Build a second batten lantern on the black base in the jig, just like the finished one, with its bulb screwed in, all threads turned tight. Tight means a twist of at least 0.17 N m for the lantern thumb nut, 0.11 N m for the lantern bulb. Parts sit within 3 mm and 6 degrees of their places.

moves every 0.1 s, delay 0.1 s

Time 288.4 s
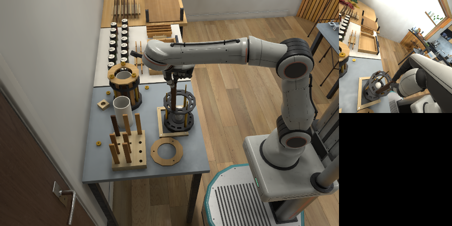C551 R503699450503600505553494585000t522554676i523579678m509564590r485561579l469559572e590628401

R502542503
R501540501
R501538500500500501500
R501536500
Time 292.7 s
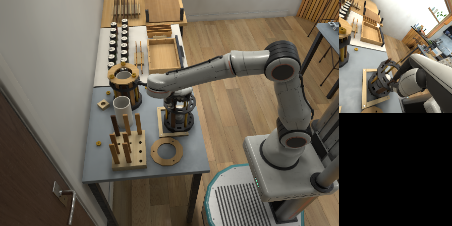C551 R503735450503600503553496585000t523554676i523580678m509564589r485561579l469559572e583631403

Rt499510497i502488496
hold
hold
R501500500t500508498i502491497
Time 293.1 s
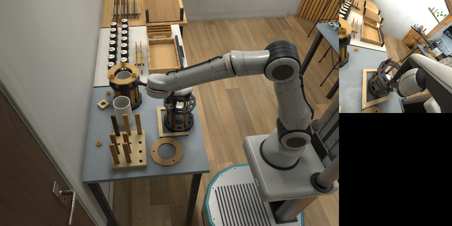C551 R503735450503600503553496585000t522554676i523580678m509564589r485561579l469559572e583631403

Rt500503499i500497499
Rt500499500i500501500
Rt500499500i499501500
Rt500498500i500502500
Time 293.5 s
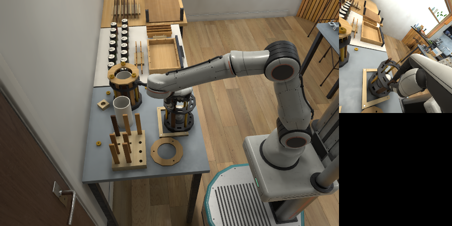C551 R503735450503600503553496585000t522553676i523580678m509564589r485561579l469559572e583631403

Rt500498500i499502500
Rt500496500i499504500
Rt500497500m500500502r500499501l500499501
Rm500497505r500498506l501498505
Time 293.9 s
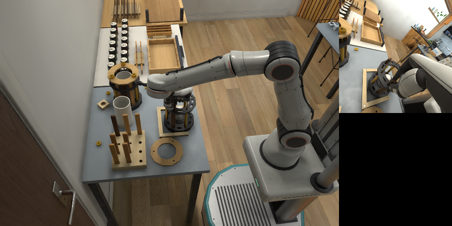C551 R503735450503600503553496585002t522550677i522583678m509564589r485561579l469559572e583631403

Ri500501500m500496507r501498505l500498504
Rt499499500m499499509r501498509l501498508
Rm499500507r501500506l500499505
Rm500500505r499500505l501500504
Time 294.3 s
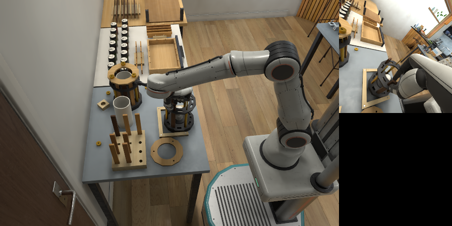C551 R503735450503600503553496585003t522548677i522585678m509561598r486558588l469556579e583631403

Rm500500503r500500503l500500502
Rm500500503r499500503l501500502
R500497500m499501503r500500502l501500502
R493485498500498501500m499501503r500499502l501500502
R482474496501495502500l501499502
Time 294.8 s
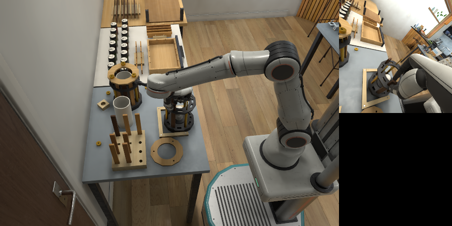C551 R503735450503600503553496585004t521548677i522585678m509561603r486558592l470556583e583631403

R468478493501491503500r500499501
R457491490501488503500i501500500
R452499490501486504500
R451499490501486505500
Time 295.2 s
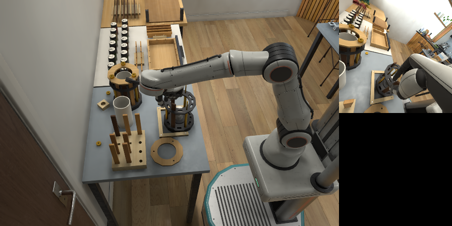C551 R490727447499600505542496591004t521548677i523585678m508562605r486557594l470555585e580633401

R453498490501486505500
R452497489501486505500
R452498490501486505500
R451498490501486506500i499500500
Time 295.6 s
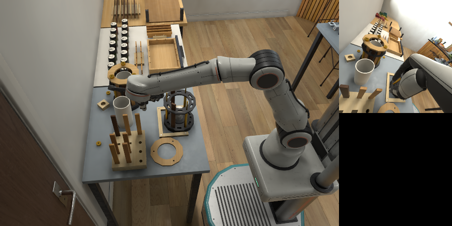C551 R468727442493600505523497597004t521548677i523585678m508562605r486557594l470555585e571638400

R452498490501486506500
R452497490501485506500
R454499491501486506500
R458502492500488506500
